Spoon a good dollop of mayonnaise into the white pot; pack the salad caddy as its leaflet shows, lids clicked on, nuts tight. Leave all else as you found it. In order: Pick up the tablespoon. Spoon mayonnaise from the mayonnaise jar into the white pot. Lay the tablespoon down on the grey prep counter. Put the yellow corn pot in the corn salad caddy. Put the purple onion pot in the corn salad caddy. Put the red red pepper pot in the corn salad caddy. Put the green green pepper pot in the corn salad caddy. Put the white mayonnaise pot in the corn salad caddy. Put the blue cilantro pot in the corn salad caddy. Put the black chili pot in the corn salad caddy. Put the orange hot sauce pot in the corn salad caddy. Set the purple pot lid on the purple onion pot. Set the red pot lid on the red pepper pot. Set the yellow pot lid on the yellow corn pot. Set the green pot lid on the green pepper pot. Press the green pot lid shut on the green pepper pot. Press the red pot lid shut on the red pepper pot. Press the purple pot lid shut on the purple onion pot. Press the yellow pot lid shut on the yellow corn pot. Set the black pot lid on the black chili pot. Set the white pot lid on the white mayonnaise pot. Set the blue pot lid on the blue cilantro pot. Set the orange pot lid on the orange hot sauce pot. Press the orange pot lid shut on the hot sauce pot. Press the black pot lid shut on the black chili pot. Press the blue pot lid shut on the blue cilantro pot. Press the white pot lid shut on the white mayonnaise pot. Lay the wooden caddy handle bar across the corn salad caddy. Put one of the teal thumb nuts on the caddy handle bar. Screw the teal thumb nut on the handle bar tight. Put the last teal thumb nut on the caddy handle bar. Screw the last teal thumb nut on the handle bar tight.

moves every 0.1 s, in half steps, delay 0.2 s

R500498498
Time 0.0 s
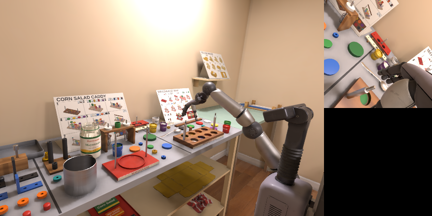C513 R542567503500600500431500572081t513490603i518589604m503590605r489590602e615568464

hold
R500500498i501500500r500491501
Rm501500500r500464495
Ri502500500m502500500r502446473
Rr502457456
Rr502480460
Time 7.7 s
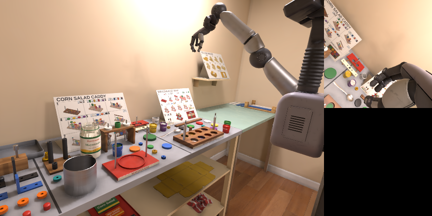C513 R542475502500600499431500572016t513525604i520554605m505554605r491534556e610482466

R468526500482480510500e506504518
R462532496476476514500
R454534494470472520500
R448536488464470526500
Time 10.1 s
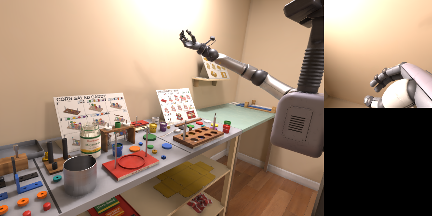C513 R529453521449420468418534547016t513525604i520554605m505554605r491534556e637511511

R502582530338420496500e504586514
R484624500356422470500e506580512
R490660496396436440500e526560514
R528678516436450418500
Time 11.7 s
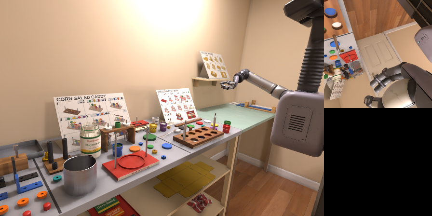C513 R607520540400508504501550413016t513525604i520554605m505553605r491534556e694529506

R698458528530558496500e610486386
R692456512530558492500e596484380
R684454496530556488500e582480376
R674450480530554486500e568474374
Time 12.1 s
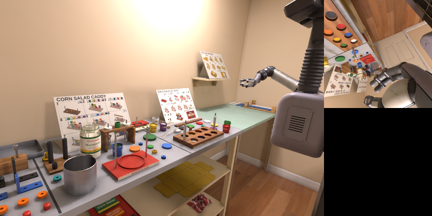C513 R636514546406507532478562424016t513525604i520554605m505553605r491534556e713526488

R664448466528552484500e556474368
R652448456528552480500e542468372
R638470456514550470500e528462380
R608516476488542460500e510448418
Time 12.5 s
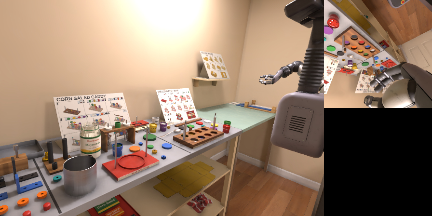C513 R665507544420506560463575444016t513525604i520554605m505553605r491534556e723522466

R578560496462534454500e494436464
R556586512446530452500e484434498
R548592514442528452500e480438516
R548586506444526454500e478442522
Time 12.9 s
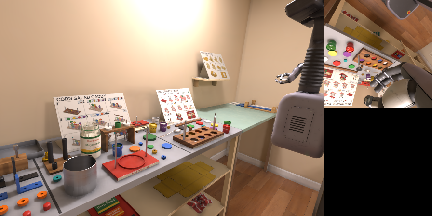C513 R685512541441530575469578445016t513525604i520554605m505553605r491534556e724513457

R550576498446526456500e476446524
R550566492450524458500e474448524
R548556488454524460500e476458526
R546546486460522462500e476462524
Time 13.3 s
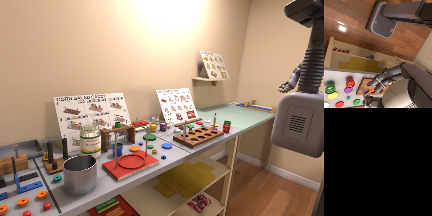C513 R692525542461561569477566428016t513525604i520554605m505553605r491534556e720504460

R544538486464522464500
R540530484468520466500
R536522484470518470500
R532516486474516474500
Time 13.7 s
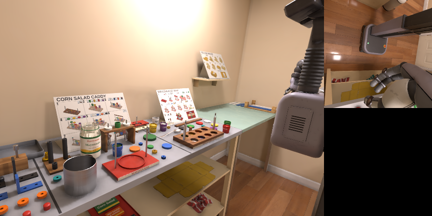C513 R701534539483581556480553417016t513525604i520554605m505553605r491534556e717499464

R526512488478514476500
R522510490482512480500
R516508490486510482500
R512504492490508488500e488486508
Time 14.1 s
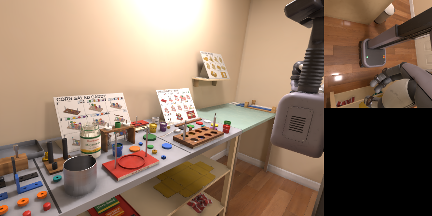C513 R707537537501590544479543412016t513525604i520554605m505553605r491534556e714496467

R508502494492504490500
hold
hold
hold
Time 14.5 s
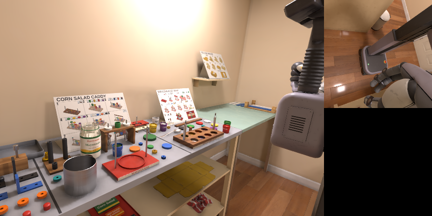C513 R710538535509592538479539410016t513525604i520554605m505553605r491534556e712494468

hold
hold
hold
R494498500
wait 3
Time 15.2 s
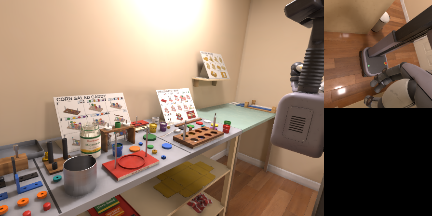C513 R710538535509592538479539410016t513525604i520554605m505553605r491534556e712494468

hold
B501500502
B503500509
B506501518
B510502528
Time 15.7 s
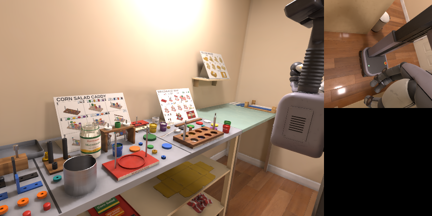C513 R708538536509592538480539410016t513525604i520554605m505553605r491534556e711494469

B514502537
B517502546
B519503555
B521504562
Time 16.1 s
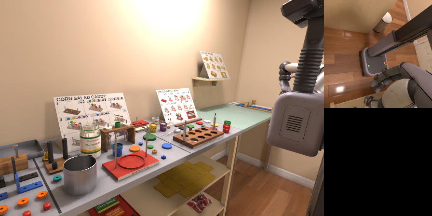C513 R690538546505592539489539409016t513525604i520554605m505553605r491534556e700494479

B524505568
B526505573
B527505577
B528505580
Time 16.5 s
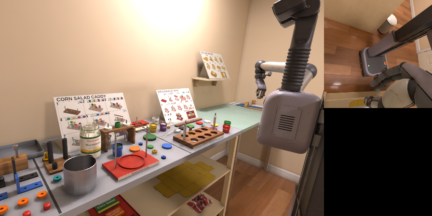C513 R653538558497592539507539408016t513525604i520554605m505553605r491534556e676494495

B529506583
B529506584
B529506583
B529505581
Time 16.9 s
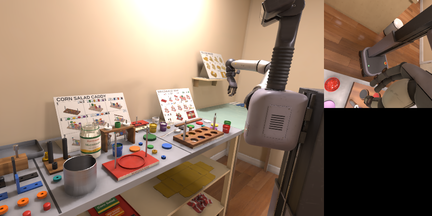C513 R599538564487592537532539413016t513525604i520554605m505553605r491534556e643494508

B528505578
B526505574
B524505569
R502498496 B522504564
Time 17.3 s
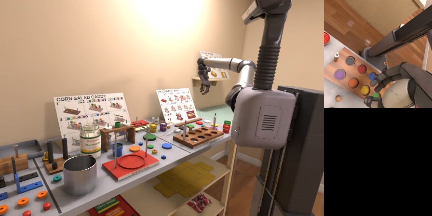C513 R560538558480592533548539422016t513525604i520554605m505553605r491534556e610494512

B519503557
B517503548
B514502539
B511502531
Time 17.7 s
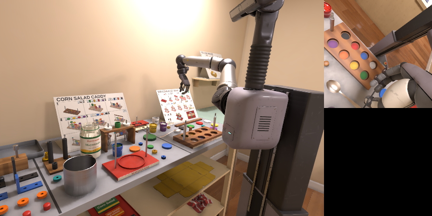C513 R528538547475592529561539431016t513525604i520554605m505553605r491534556e585494511

B507501522
B504501512
hold
hold
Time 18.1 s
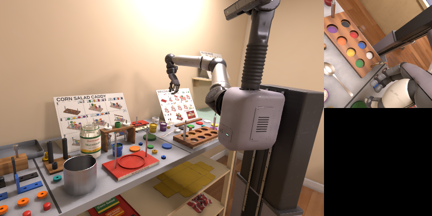C513 R515538541473592528566539435016t513525604i520554605m505553605r491534556e575494509

hold
hold
hold
hold
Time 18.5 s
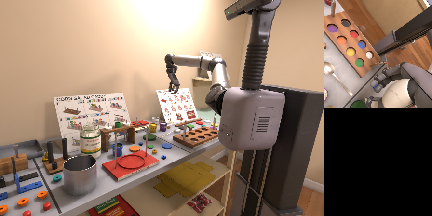C513 R516538541472592527566539435016t513525604i520554605m505553605r491534556e575494509

R500508498e498512500
R500526498e498528500
R500546498e498546502
R498558498e500556502
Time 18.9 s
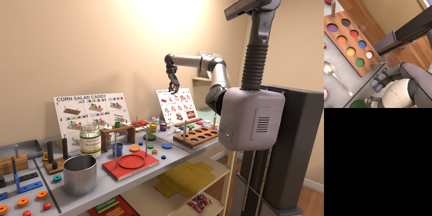C513 R516540541472592528566539435016t513525604i520554605m505553605r491534556e575495509

R498560498e500558502
R500554496e500556500
R500538496e498544500
hold
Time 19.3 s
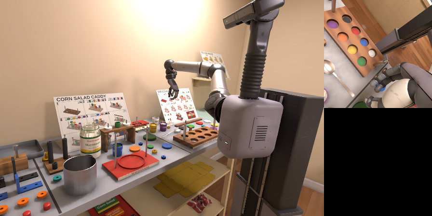C513 R516549542472592527566539435016t513525604i520554605m505553605r491534556e575504509

hold
hold
hold
R500524498
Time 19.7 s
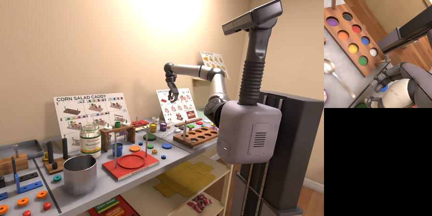C513 R516551541472592528566539435016t513525604i520554605m505553605r491534556e575507509

R502554500
R504592500
R504620502500502500500e506530514
R504638502e502532516
R504644502e494532516
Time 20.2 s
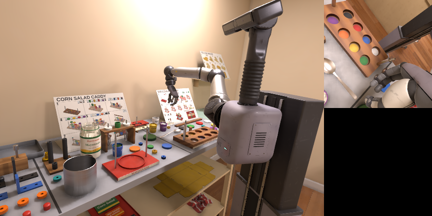C513 R516561542472592528566539435016t513525604i520554605m505553605r491534556e576511510

R506644500e490534518
R506640500e484538520
R506618500500502500500e482532516
R504592500
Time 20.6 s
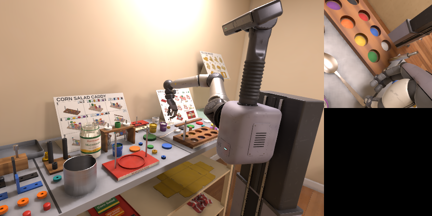C513 R517587543473592528565539435016t513525604i520554605m505553605r491534556e575516513

R502556498
hold
hold
hold
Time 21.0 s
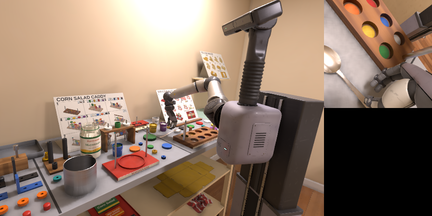C513 R518599543473592528564539434016t513525604i520554605m505553605r491534556e573520515

hold
R498516500
R496534502
R494550504502500500500
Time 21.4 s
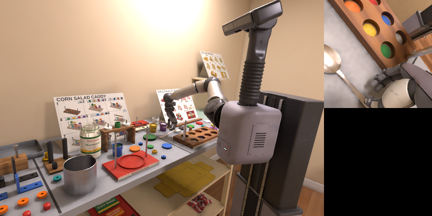C513 R518600543473592528564539434016t513525604i520554605m505553605r491534556e573520515

R494554506
R494544506
R492530506
R492518506
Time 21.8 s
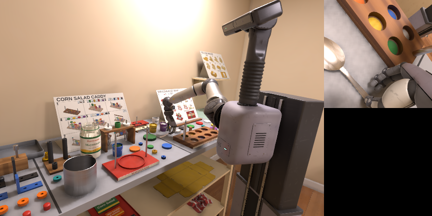C513 R517608544473592528564539434016t513525604i520554605m505553605r491534556e570524517

R490510508
hold
hold
Rm500501500
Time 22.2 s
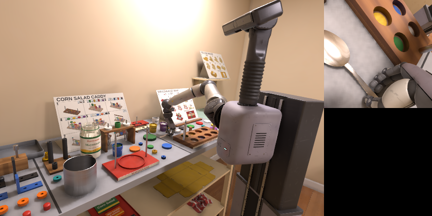C513 R516610545473592528564539434015t513525604i520552604m505553605r491534556e568525517

R498504500i501502501
Rm500501501
hold
Rt500504500i500498501m500497501
Rm500496501
Ri500497500m500496500
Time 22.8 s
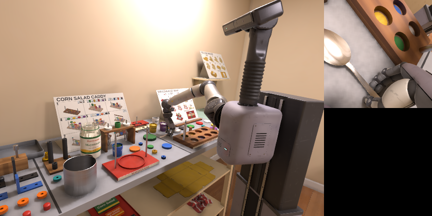C513 R516610545473592528564539434013t513526604i520551605m505552605r491534556e568526517

Rt500504500i500496500m500495500
Rt500499500m500495500
Ri500497501m500501500
Ri500497501
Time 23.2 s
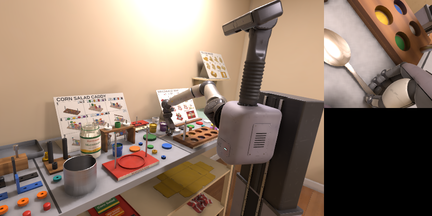C513 R516610546473592528564539434006t513528605i520546605m505546605r491534556e568526517

Rt500504499i501500500m500498499
Rt501513497i499498498m500493498r500500498
Rt502520493i498495496m499489496
R500496498t503521491i498493495m499491495r500500497
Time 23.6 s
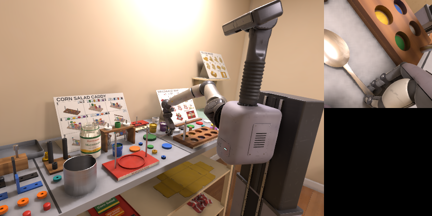C513 R516610545473592529564539434002t512529604i519543605m505545605r491534555e568526517

R500488498t503521492i498492496m499490495
R500480498t503519493r500500498
R500474498500502502500r500500498
R500464498t502517493i499491496r500500498e508484496
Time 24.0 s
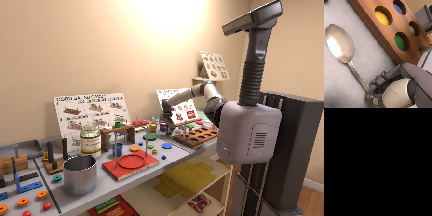C513 R516609545473592528564539434000t513532604i518543604m503543604r491534553e568525517

R500450498e510480494
R500450498r500500498e508480494
R500464498t500518492m501494497r500501498
hold
